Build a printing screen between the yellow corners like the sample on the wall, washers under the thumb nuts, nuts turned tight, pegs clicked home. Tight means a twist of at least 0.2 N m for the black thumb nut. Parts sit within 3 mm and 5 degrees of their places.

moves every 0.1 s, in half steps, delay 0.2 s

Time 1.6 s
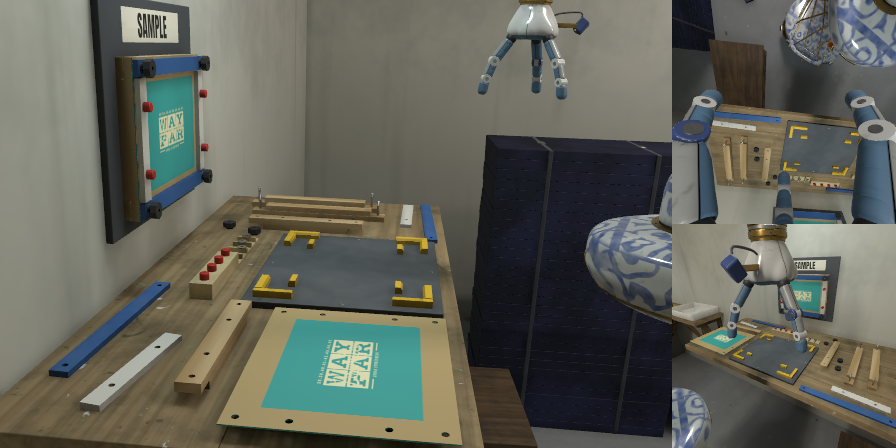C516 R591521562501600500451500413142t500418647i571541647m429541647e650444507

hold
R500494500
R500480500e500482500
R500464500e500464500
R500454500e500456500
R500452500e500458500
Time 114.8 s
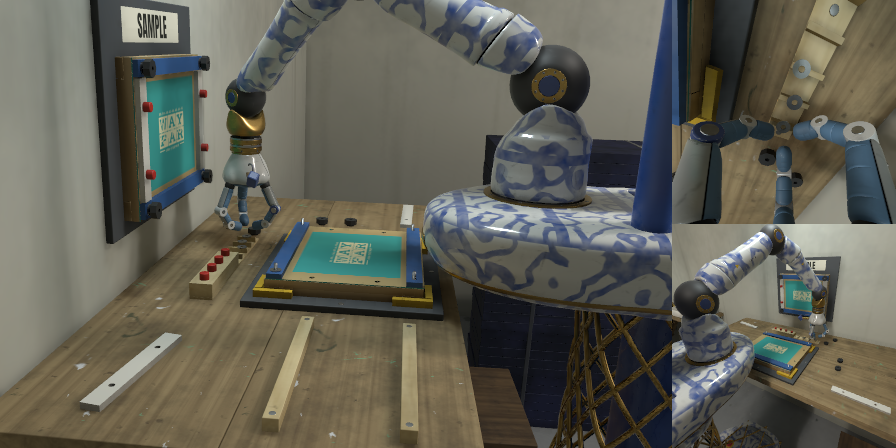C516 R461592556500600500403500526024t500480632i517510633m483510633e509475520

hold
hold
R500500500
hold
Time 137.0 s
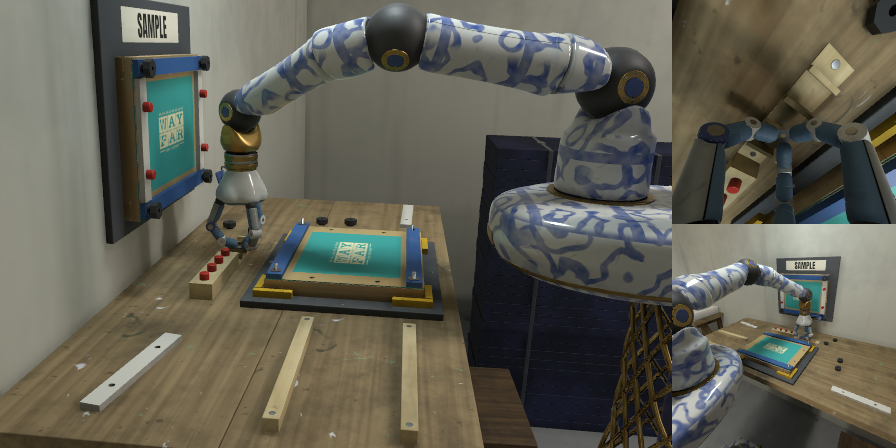C516 R461596539501600501600499504014t500485632i512507633m487508633e523500498

Rt500501498i497498497m503498497
Rt500503497i495497495m505497495
R500502500
Rt500503498m505498497
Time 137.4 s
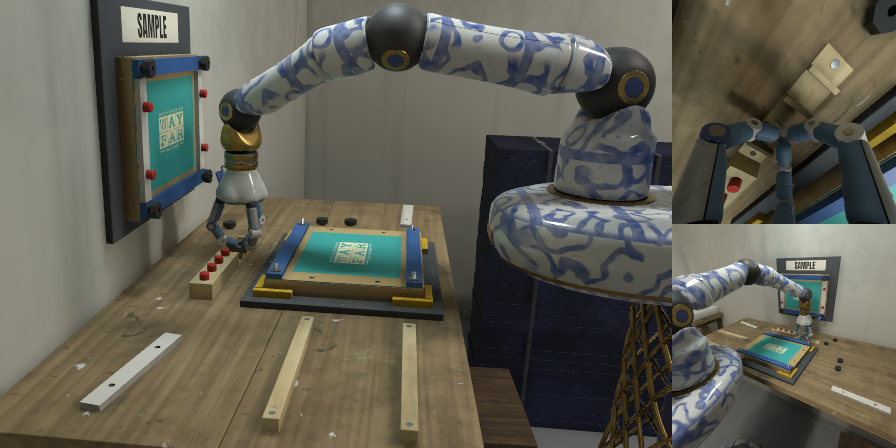C516 R461596539501600501600499504012t500485633i512506633m489506633e523500498

Ri495497497
hold
hold
R506480501
R515462503
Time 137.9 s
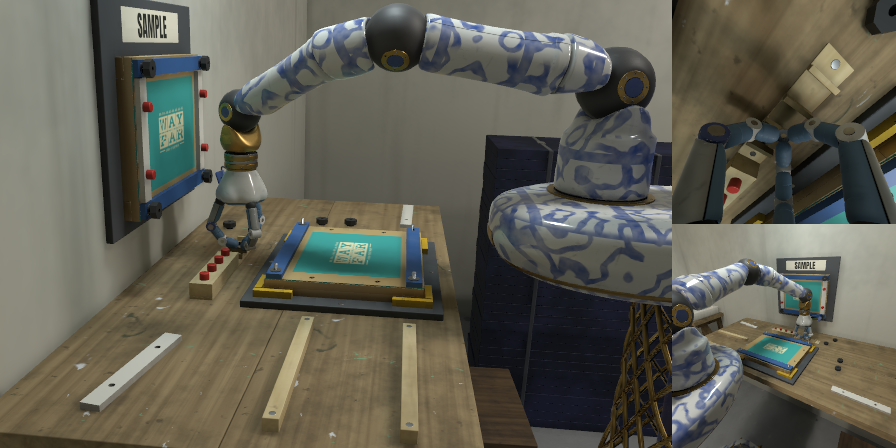C516 R461596539501600501600499504012t500485632i512506633m489506633e523500498

R542452505500498500500
R568450509500496500500
R587456511500496500500
R595468513500496498500
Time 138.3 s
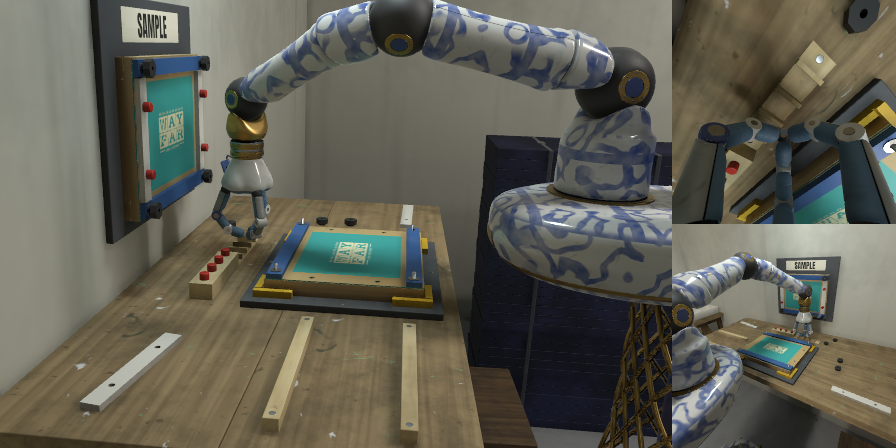C516 R465589540501600501600499504012t500485632i512506633m489506633e525492495

R599476512500496498500
R601482512500496498500
R603486511500496498500e533446492
R604490513502496498500
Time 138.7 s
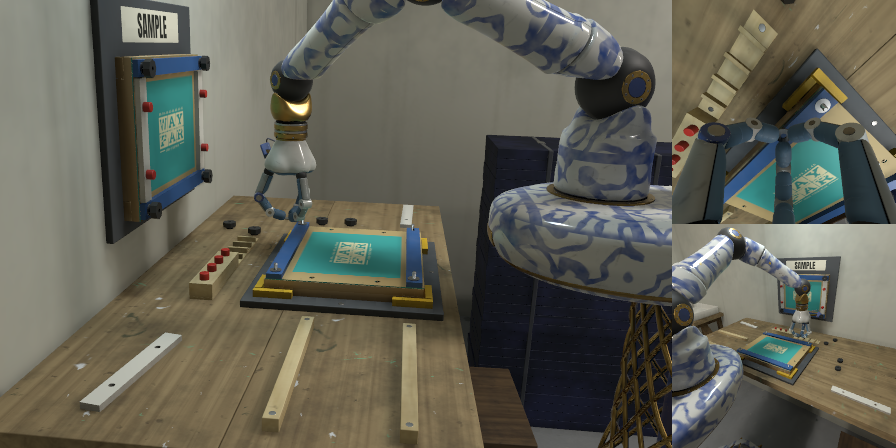C516 R485582542500600500600500507012t500485632i512506633m489506633e532475491

R604492513502496498500
R604494513500496498500m505500498
R604498513500496498500
R602502514500496498500
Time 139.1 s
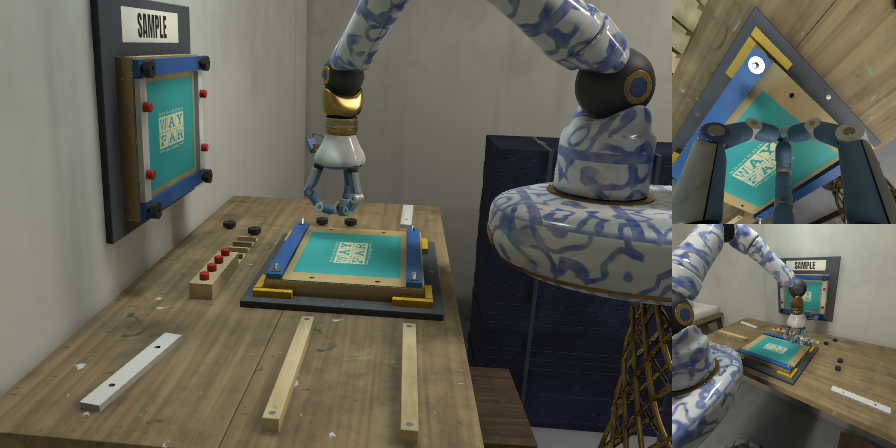C516 R508579544500600501599500510012t500485632i512506633m489506633e540463491

R600504514500496498500
R591508512
R570512509502498498500
R546512506
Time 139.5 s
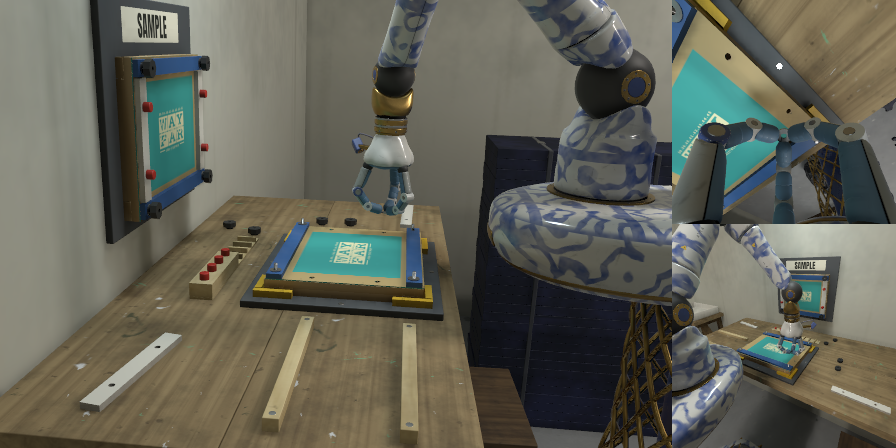C516 R527579546500600500599500513011t500485632i512506633m489506633e548454497

R521508503
R506504501500498498500
hold
Ri494497496
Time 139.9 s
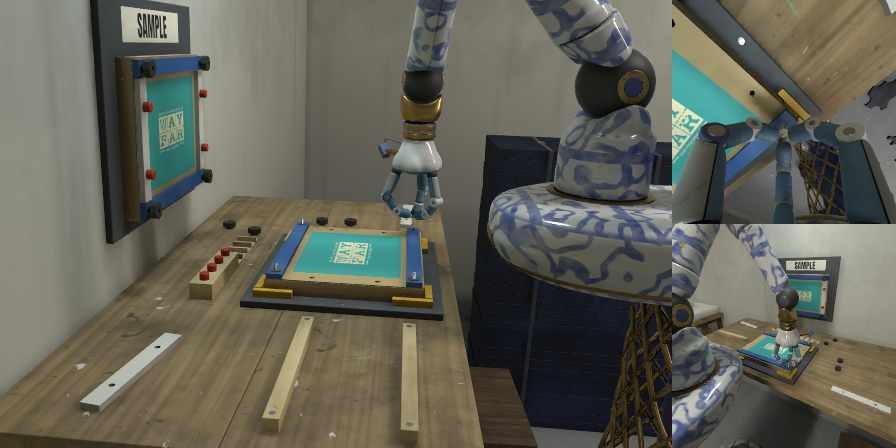C516 R541581548501600500599499514011t500485632i512506633m489506633e550451502

hold
hold
hold
R500506500
R498512500
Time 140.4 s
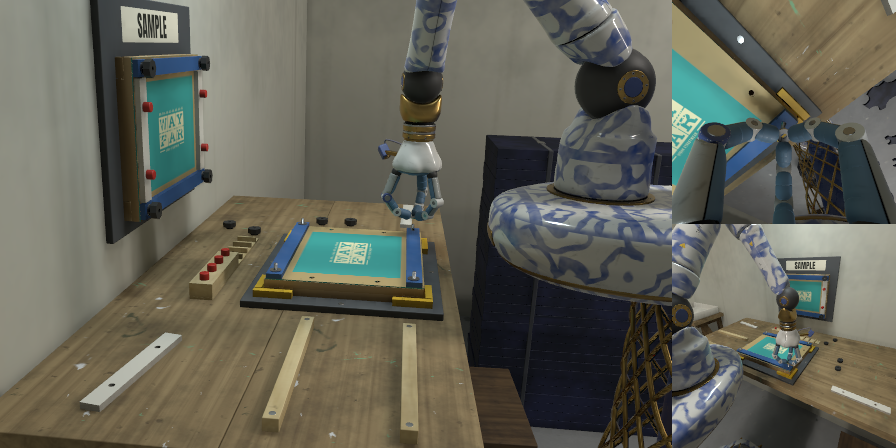C516 R541581548502600500599498515011t500486632i512507633m489506633e550452502

R498516500
R500514500
R500514500
R500512500
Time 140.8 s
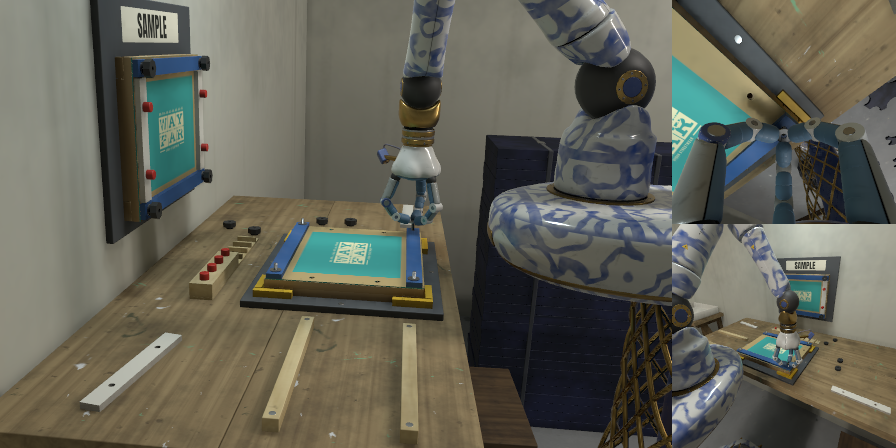C516 R541584548502600500599498515011t500486632i512507633m489506633e548453503

R500508500
hold
hold
hold
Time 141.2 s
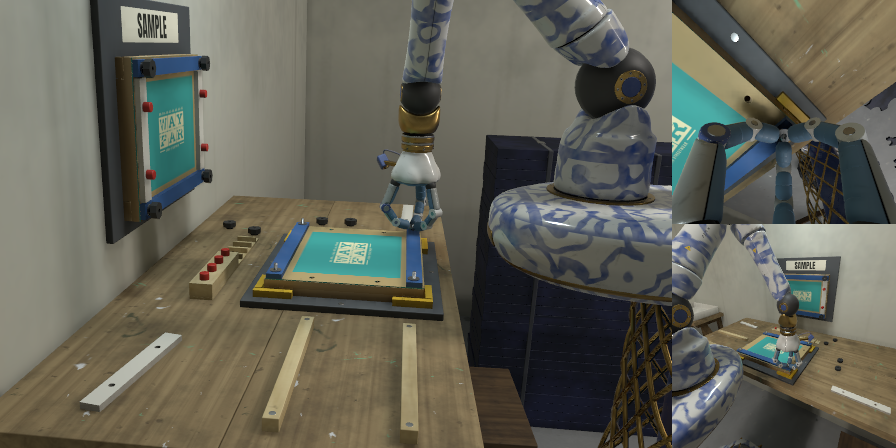C516 R541586548502600500599498515011t500486632i512507633m489506633e547454505

R500502500t500501499i497498498m502500499
R500504500t500501500i499500500m501500500
Rt500499500i501501500m499501500
Rt500498500i502501500m498501500
Rt500497500i503501500m497501500
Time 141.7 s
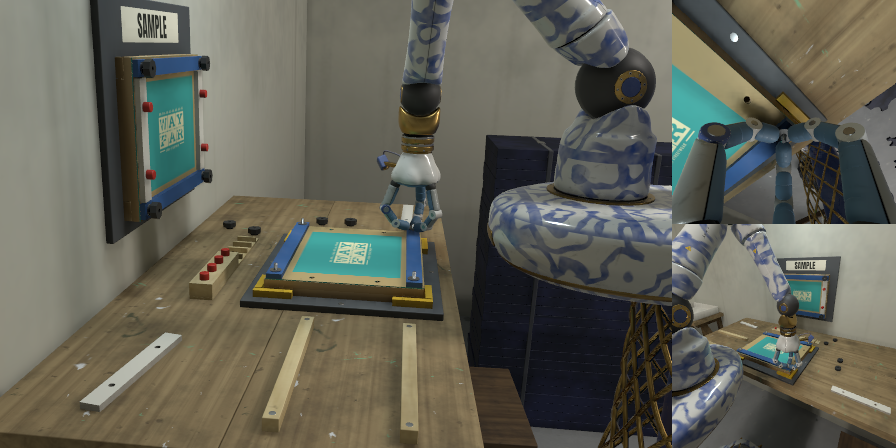C516 R541587548502600500599498515012t500485632i512507633m489506633e547455505

Rt500495500i505503500m495503500
hold
Rt500498500
R500496500m498501500
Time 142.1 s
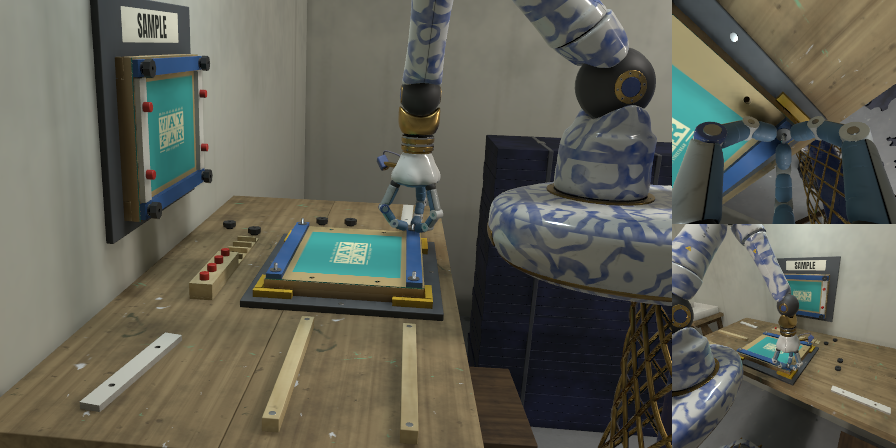C516 R541587548502600500599498515020t500481632i516509633m485508633e546455505

R500482500t500494501i505503500m495503500
R497466505500494500500m495503500
R484462518500474500500t500496500
R467466536500452500500
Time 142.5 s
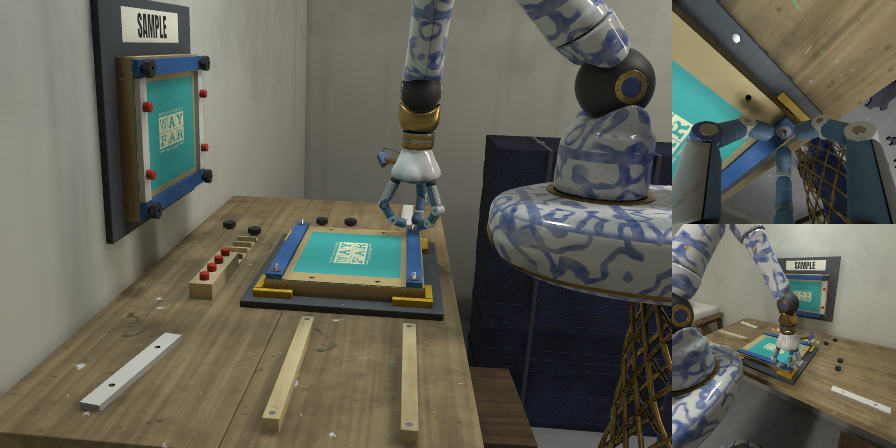C516 R541584548502600500599499516029t500477633i519511633m481511633e547454504

R452474552500434500500
R444482560500422500500
R441490563500416500500
R441494563500414500500e481524543
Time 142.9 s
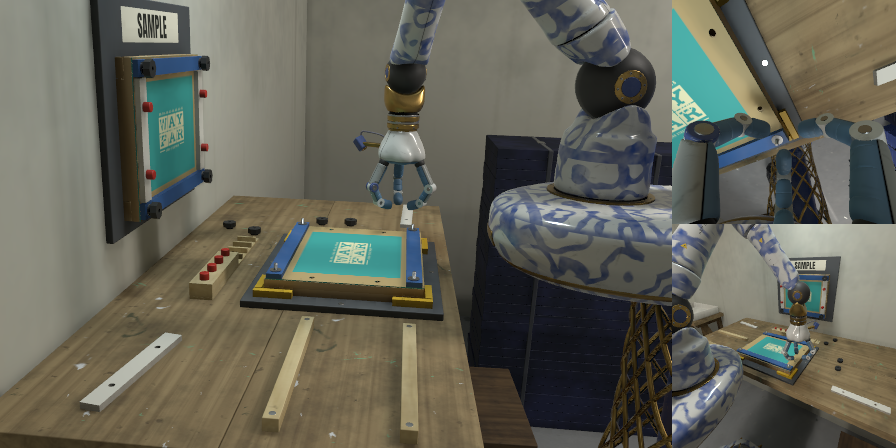C516 R533578556502600500585499553034t500475633i522513633m478512633e549452506

R441498563500414502500e482528545
R441502563500416502500e485530553
R441506563500416502500
R441510563500416502500
